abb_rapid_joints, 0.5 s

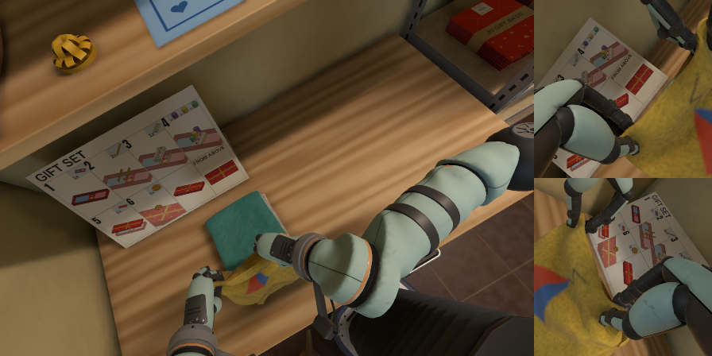R joints 62 20 -60 98 48 -91 87, 495 72 189, 17 7 -98, 91 37 18, 1, tips 19 31 105, 18 46 107, 7 43 103. L joints 35 49 -29 108 66 -71 38, 526 187 189, 16 -9 -98, -87 47 -19, 2, tips 9 -31 104, 18 -44 105, 4 -47 106. Torso joints 318. Base. Camera 422 45 655, 36 -14 -92, -70 -69 -17
T_ROB_R: MoveAbsJ [61.8,19.6,-60.4,98.2,47.9,-91.0,87.1], vmax, fine, tool0;
T_ROB_R: g_MoveTo 0.8;
T_ROB_R: Set_thumb [18.7,31.2,104.6];
T_ROB_R: Set_index [18.1,46.0,106.6];
T_ROB_R: Set_middle [7.0,43.2,103.2];
T_ROB_L: MoveAbsJ [35.2,48.9,-29.3,108.3,65.8,-70.5,38.2], vmax, fine, tool0;
T_ROB_L: g_MoveTo 2.0;
T_ROB_L: Set_thumb [8.6,-30.7,104.4];
T_ROB_L: Set_index [17.6,-44.1,105.1];
T_ROB_L: Set_middle [3.5,-46.5,106.2];
Set_torso [318.1];
Set_base [0.0,0.0,0.0];

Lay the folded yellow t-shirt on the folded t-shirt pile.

T_ROB_R: MoveAbsJ [62.0,19.7,-60.8,92.2,46.9,-84.4,82.3], vmax, fine, tool0;
T_ROB_R: g_MoveTo 0.1;
T_ROB_R: Set_thumb [19.0,70.2,78.5];
T_ROB_R: Set_index [14.3,14.4,87.5];
T_ROB_R: Set_middle [4.2,34.4,97.4];
T_ROB_L: MoveAbsJ [37.9,45.4,-31.4,101.1,64.8,-68.7,34.6], vmax, fine, tool0;
T_ROB_L: g_MoveTo 0.0;
T_ROB_L: Set_thumb [18.8,-71.1,78.9];
T_ROB_L: Set_index [15.7,-18.5,89.4];
T_ROB_L: Set_middle [4.0,-30.5,97.0];
